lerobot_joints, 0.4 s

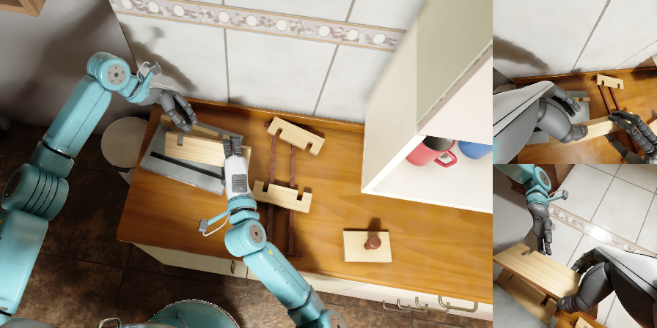R joints 31 27 -40 121 -14 -50 61, 556 -79 166, 68 34 -65, 69 0 72, 56, tips 16 8 124, 22 79 125, 4 79 125. L joints 86 7 -49 39 82 -88 56, 605 19 206, -49 -69 -53, -74 0 67, 29, tips 15 -25 124, 21 -69 125, 4 -69 125. Torso joints 346. Base. Camera 202 -178 1044, 36 5 -93, 16 -99 1
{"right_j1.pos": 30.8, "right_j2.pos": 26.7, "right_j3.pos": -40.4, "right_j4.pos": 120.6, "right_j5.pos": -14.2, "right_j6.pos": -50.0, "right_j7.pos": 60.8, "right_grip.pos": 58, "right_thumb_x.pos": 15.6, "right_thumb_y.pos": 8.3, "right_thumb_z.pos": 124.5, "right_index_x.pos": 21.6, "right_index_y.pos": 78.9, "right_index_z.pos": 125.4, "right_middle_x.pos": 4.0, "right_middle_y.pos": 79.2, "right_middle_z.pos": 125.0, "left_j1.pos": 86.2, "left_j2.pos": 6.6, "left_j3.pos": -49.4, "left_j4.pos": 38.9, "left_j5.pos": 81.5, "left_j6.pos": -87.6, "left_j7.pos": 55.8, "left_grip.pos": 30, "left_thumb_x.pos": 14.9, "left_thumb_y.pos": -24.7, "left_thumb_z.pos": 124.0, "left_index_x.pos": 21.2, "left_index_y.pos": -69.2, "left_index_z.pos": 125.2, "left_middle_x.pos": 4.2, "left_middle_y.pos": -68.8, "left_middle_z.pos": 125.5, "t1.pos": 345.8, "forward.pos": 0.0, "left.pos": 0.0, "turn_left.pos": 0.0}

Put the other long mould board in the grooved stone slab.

{"right_j1.pos": 30.8, "right_j2.pos": 26.4, "right_j3.pos": -40.8, "right_j4.pos": 120.6, "right_j5.pos": -15.3, "right_j6.pos": -49.8, "right_j7.pos": 61.5, "right_grip.pos": 43, "right_thumb_x.pos": 18.8, "right_thumb_y.pos": 40.3, "right_thumb_z.pos": 119.4, "right_index_x.pos": 21.0, "right_index_y.pos": 60.4, "right_index_z.pos": 122.1, "right_middle_x.pos": 4.1, "right_middle_y.pos": 68.3, "right_middle_z.pos": 122.9, "left_j1.pos": 86.7, "left_j2.pos": 6.2, "left_j3.pos": -49.4, "left_j4.pos": 38.1, "left_j5.pos": 81.7, "left_j6.pos": -88.2, "left_j7.pos": 56.1, "left_grip.pos": 31, "left_thumb_x.pos": 15.0, "left_thumb_y.pos": -24.5, "left_thumb_z.pos": 124.1, "left_index_x.pos": 21.2, "left_index_y.pos": -69.1, "left_index_z.pos": 125.2, "left_middle_x.pos": 4.3, "left_middle_y.pos": -69.5, "left_middle_z.pos": 125.4, "t1.pos": 345.9, "forward.pos": 0.0, "left.pos": -0.2, "turn_left.pos": 0.0}
